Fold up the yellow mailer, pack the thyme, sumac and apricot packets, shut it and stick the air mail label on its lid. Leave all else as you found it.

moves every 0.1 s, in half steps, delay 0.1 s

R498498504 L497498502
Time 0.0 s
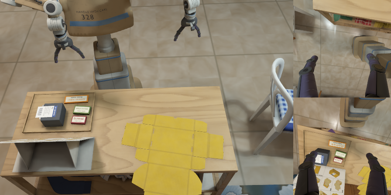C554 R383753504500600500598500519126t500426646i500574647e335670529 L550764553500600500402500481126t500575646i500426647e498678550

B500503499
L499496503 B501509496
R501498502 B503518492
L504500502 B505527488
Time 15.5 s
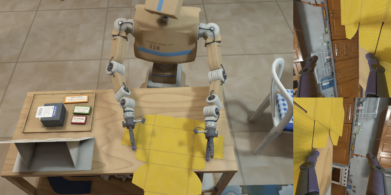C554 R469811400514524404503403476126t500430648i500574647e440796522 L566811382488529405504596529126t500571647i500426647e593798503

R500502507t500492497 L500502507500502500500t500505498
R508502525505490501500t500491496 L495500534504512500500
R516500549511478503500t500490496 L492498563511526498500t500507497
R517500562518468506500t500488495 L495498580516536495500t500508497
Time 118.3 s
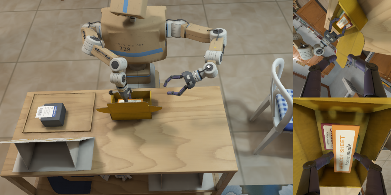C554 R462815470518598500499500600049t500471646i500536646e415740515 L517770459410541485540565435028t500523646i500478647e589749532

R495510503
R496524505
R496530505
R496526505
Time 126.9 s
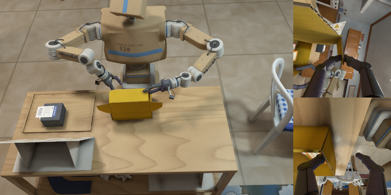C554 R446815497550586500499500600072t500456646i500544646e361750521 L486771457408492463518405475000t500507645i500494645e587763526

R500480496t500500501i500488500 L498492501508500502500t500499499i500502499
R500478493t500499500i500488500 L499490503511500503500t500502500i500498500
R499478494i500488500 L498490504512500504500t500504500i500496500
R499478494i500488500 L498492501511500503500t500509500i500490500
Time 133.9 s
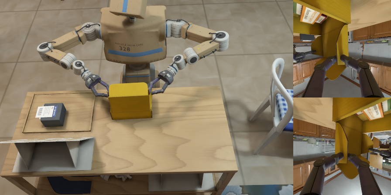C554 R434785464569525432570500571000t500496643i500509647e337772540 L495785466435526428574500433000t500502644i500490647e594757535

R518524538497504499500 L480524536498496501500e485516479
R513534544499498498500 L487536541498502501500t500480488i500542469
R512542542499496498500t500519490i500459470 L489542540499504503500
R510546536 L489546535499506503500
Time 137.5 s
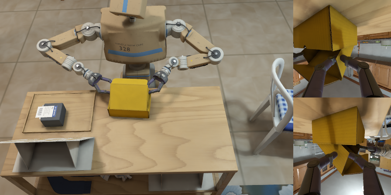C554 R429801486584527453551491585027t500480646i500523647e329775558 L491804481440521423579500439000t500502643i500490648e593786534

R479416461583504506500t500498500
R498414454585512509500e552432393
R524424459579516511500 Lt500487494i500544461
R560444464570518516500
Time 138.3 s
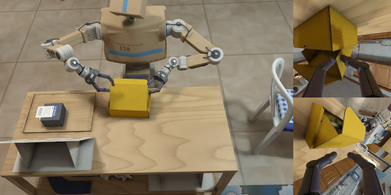C554 R440780473573567489566433532027t500479646i500521647e358751523 L491804481440521423579500439000t500502643i500490647e592786534

R598508492535518519500e636434474
R573528509525516515500e590478483
R546532519518510510500e553502487
R519518512
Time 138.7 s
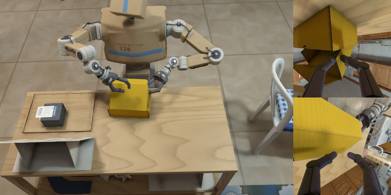C554 R460783471563578500578437506027t500479646i500521647e384739515 L492804481440521423579500439000t500502644i500490647e592786534

hold
hold
hold
hold
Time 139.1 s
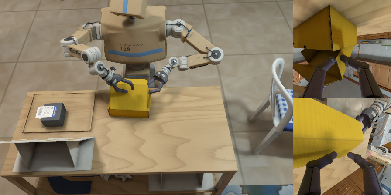C554 R463785472561579502579439503027t500479646i500521647e386740514 L492804481440521423579500439000t500502644i500490647e593786534

hold
hold
R497498502
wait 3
R494498513500508500500 Lt500493497i500527484
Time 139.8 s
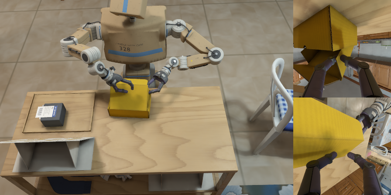C554 R463785472561579502579439503027t500479646i500521647e386740514 L492804481440521423579500439000t500502644i500490647e593786534

R489500521500514500500 Lt500501500i500501500
R488500523500516500500 Lt500502500i500498500
R489498521500516500500 Lt500504500i500496499
R492496514 L497500502t500513501i500491498
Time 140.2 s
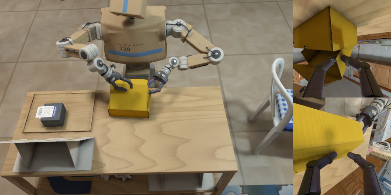C554 R461786476561579495579439494026t500479645i500521647e378743515 L492805481440521423579500438001t500504643i500486648e593786534

Rt500499501 Lt500521502i500486498
Li500490499
Rt500498501 L499496505498504501500t500509501i500496500
L498496515498518501500
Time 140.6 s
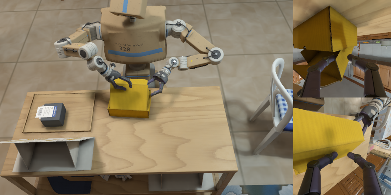C554 R460785476561579494579439493025t500480646i500521647e377743515 L491805481439521423579500438031t500523645i500476646e593786534

Rt500497501 L498496527500536500500
L499498533502544499500i500501500
L507494531503544498500
Rt500497501 L542478519515542498500
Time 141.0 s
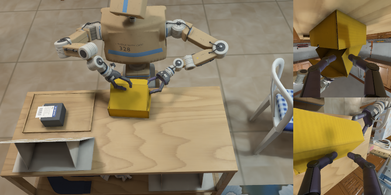C554 R460785477561579494579439493026t500480646i500521647e377743515 L491804488420521444558500418031t500524646i500477647e601777542

L576456510532538495500
Rt500496501e503502498 L560424515547518493500e521428546
L521398523554498488500
L468410529548484487500
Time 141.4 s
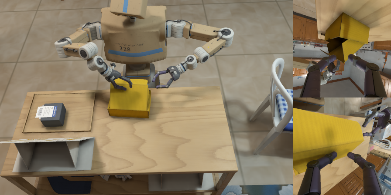C554 R461785477561579494579439493026t500479646i500521647e377743515 L502793490414534463545520413031t500524646i500477646e606766553

L430432531542474488500
R497500502 L401460530531470493500
L390484527522472498500e399406414
L383494527519470500500e370394420
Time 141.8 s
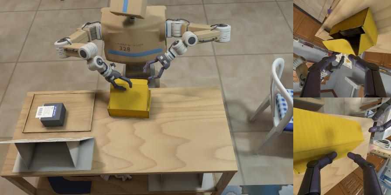C554 R460786476561579494579439493026t500479646i500521647e377743515 L484781497425551459563540434031t500524646i500477646e590742537

L385498526518470499500e347394436
L399516515514474501500e352428452
L419538502512480500500
R500500504 L453546489507488500500
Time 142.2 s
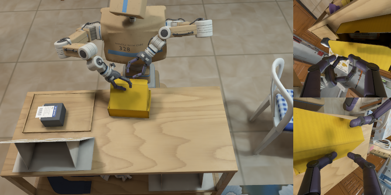C554 R460786477561579494579439493026t500479646i500521647e378743515 L462786499434557452575546452031t500524646i500477646e559726526

R501502506 L485544479
R504502507 L500538472t500500501
R502502508 L502536468
R502514515 L501536483
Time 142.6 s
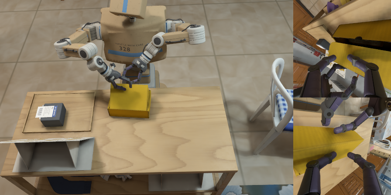C554 R460786477561579494579439493028t500477646i500521647e377744515 L460794494434557451575547454028t500521645i500477646e556731521

R502526522 L499536503t500504501
R502532527t500499500 L499534514t500505501
R501532525 L501532518t500504501e493518488
R501526518 L502516522t500504501
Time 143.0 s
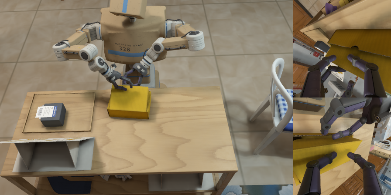C554 R461793482561579494579439493026t500479646i500521647e373749515 L460803495434557451575547454030t500523646i500477646e555739516

R503516512 L502498527
R501514509 L503490531t500502501
R501510509 L503490531t500499500
R501506506 L502494520t500498499
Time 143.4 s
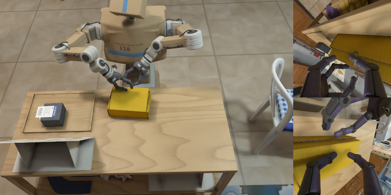C554 R461796483561579494579439493026t500479646i500521647e372751514 L461803500434557451575547454033t500526647i500477646e553736517

Rt500497501 L501496509t500498499
hold
hold
R502506503500502500500 L532484490511498503500
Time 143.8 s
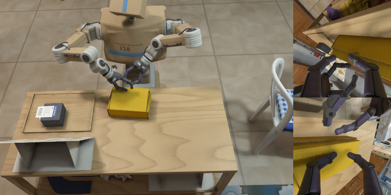C554 R461797483561579494579439493027t500478646i500521647e372751514 L461802501434557451575547454031t500524646i500477646e551734518

R500514504 L563470480520496506500
R502516503 L575464478524496509500
R501514502 L574466476523496507500
R499514503500502500500 L572466475523498507500
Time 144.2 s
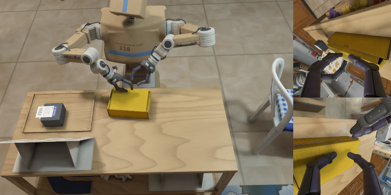C554 R461800484561579494579439492027t500478646i500521647e372754514 L476796496433561458574557465031t500524646i500477646e576739525

R499516503 L573464477524498509500e578522556
R499516503 L573466477523496507500
R499514503t500498502 L568468477523496507500
R499510503 L539480488515498505500
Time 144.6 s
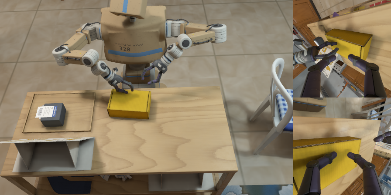C554 R461804484561579493579439491027t500478646i500521647e371756514 L491789491430564468571567478031t500524646i500477646e591743537

R499508503t500498501 L512492497
hold
R499500503 L501496497502500499500
R499480503t500495501 L516492472513498499500
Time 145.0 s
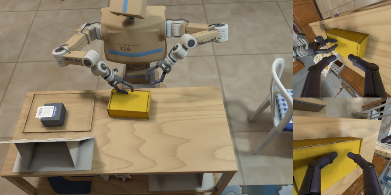C554 R461805484560579493579439491025t500480646i500521647e371756514 L493788490429564470570568480031t500524646i500477646e592744538

R499460503 L531488446526496501500
R501448502t500499500 L536484436531494500500
R501450502t500502499 L534484437528494500500
R499468503 L521488461517498501500
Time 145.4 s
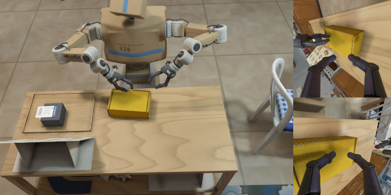C554 R461797484561579493579439491029t500476647i500521647e372753514 L500786479430569480571571495031t500524646i500477646e589743535

R498488504
Rt500501500
L498498504499498498500
R499498503 L498498501
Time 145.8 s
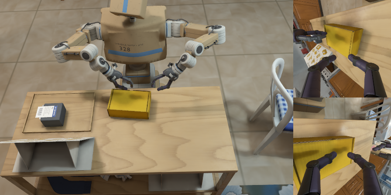C554 R461794484561579494579439491027t500478646i500521647e372750515 L502786476430569483570571499031t500524646i500477646e587743533

B500499500
B499495502
B497487506
R495496503499502498500 B496478511
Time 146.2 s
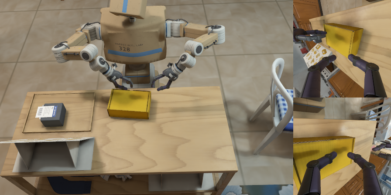C554 R460794484560580494579439492027t500478646i500521647e370750514 L500786476430569482570571500031t500524646i500477646e584742534

B494470515
R497498502 B492462518
B491454522
B490449525
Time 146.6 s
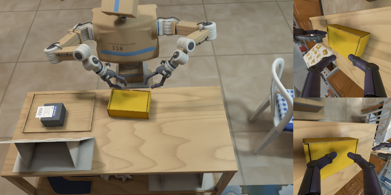C554 R449794487561579497579439496027t500478646i500521647e358751512 L490786481431569478571571503031t500524646i500477646e571742543

B488442528
B488437530
B488435531
B487434532
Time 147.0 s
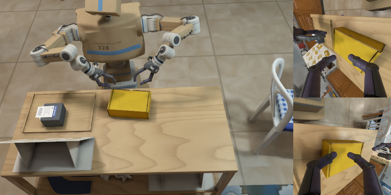C554 R431794490561579502579439503027t500478646i500521647e338751507 L472786488434570472570571510031t500524646i500477646e548742557

B487432533
B487434531
B487436530
B488438530
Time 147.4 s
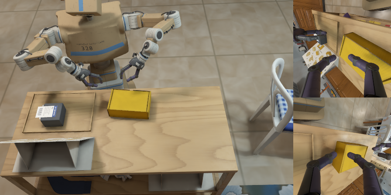C554 R414794492561579507578439510027t500478646i500521647e323751502 L455786493436569467569571516031t500524646i500477646e528742567

B489444527
B490449525
B491456521
B492463517
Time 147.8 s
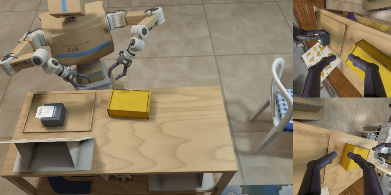C554 R398794492560579512577439516027t500478646i500521647e305751494 L439786497439570462567571522031t500524646i500477646e504742577

B494472513
B496480510
B498489506
hold
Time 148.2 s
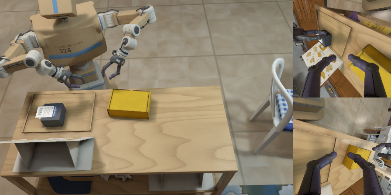C554 R390794492560579515577438519027t500478646i500521647e296751490 L430786498441570459567571524031t500524646i500477646e491742581

hold
hold
hold
hold
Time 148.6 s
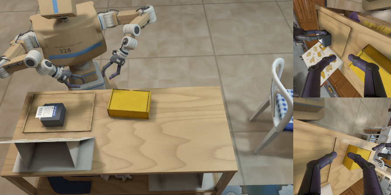C554 R390794492560579515577439519027t500478646i500521647e296751490 L431786498441569459566571524031t500524646i500477646e491742582

R450492476504500484500
R403488449508502467500
R380490437508502460500
R383488438510502459500
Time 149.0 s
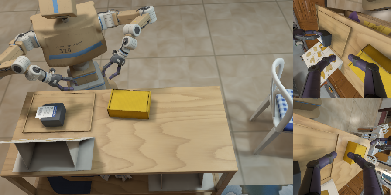C554 R374792483574565517563424515027t500478646i500521647e273761492 L431786498441570459566571524031t500524646i500477646e491742581

R390488443509500462500
R392492442509500462500
R392498442509502464500
R389506441509502464500e452518536
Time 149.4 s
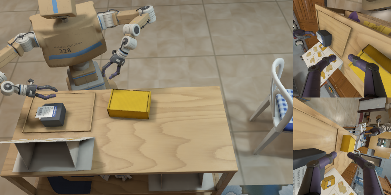C554 R353790471588543519542410510027t500478646i500521647e256769500 L431786498441569459566571524031t500524646i500477646e491742582

R390512445508502467500
R390518445506502468500
R398526447507500470500
R409538450507500470500
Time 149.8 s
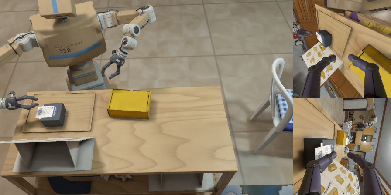C554 R325794457597516520515401504027t500478646i500521647e249773506 L431786498441570459567571524031t500524646i500477646e491742581

R450570467507502473500
R489596486505502481500
R506570499503500489500
hold
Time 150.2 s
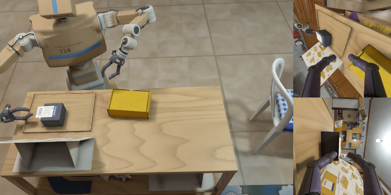C554 R318809452598500519500400501027t500478646i500521647e257782501 L431786498441570459567571524031t500524646i500477646e491742581

R505500504
hold
R507498503
R523496507
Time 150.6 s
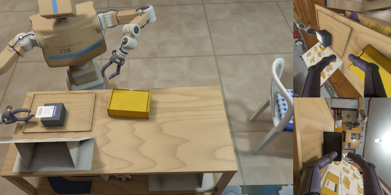C554 R319810452598500519500400500027t500478646i500521647e257783501 L431786498441570459567571524031t500524646i500477646e491742581

R540496511
R543496514
R543496514
R527496509
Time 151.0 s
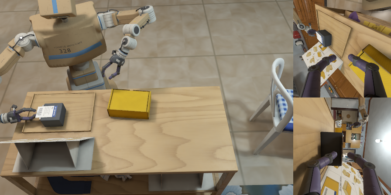C554 R326810454598500519500400500027t500478646i500521647e257784501 L431786498441570459567571524031t500524646i500477646e491742581

hold
hold
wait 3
R503496505
R505494504
